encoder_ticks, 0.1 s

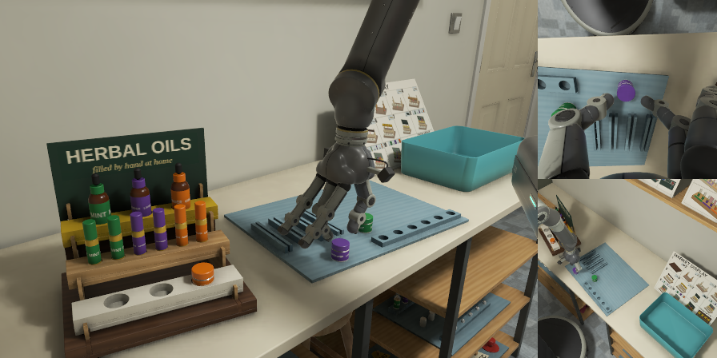R joints 45 36 18 129 -29 20 -66, 429 -175 80, 4 5 -100, 58 81 6, 46, tips 0 -35 176, 30 121 160, 0 34 178, -30 123 158. Torso joints 818. Base. Camera 297 629 475, 32 -89 -34, -94 -34 0
2556,2458,2257,3511,1716,2280,1292,46,0,-35,176,30,121,160,0,34,178,-30,123,158,818,0,0,2048

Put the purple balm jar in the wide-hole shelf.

2551,2459,2253,3511,1715,2277,1296,46,0,-35,175,30,125,156,0,34,178,-30,125,157,818,0,0,2048
